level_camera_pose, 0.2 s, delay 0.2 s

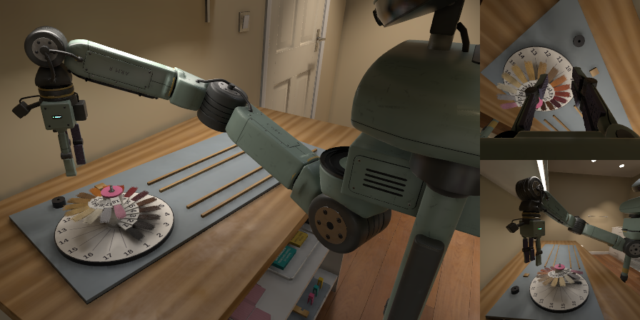R -356 371 696, 1 100 0, -25 1 97, 43. Base. Camera 518, 1 45 89, 100 -3 0
R411593424501600500475501597043 B500500500

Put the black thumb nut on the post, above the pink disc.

R395604432500600500420500560043
